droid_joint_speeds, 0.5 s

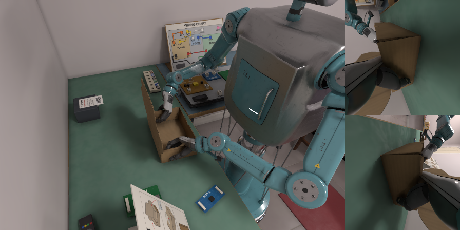R joints -6 35 -8 110 62 -41 -96, 440 -244 30, 70 -6 -71, 9 100 1, 6, tips 14 40 122, 22 60 123, 4 61 124. L joints 38 28 -75 104 -4 -38 -17, 464 5 37, 80 3 -60, 0 100 5, 4, tips 24 -46 123, 21 -65 123, 3 -65 124. Torso joints 330. Base. Camera 662 467 728, -29 -68 -67, -92 39 1

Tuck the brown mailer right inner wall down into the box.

[-0.13, 0.00, -0.03, -0.02, 0.12, 0.36, -0.35, 1.00, -0.004, -0.002, 0.001, 0.000, -0.003, 0.000, 0.000, 0.000, 0.000, 0.00, 0.00, 0.00, 0.00, 0.00, -0.01, 0.00, 1.00, 0.000, 0.000, 0.000, 0.000, 0.000, 0.000, 0.000, 0.000, 0.000, -0.001, 0.000, 0.000, 0.000]
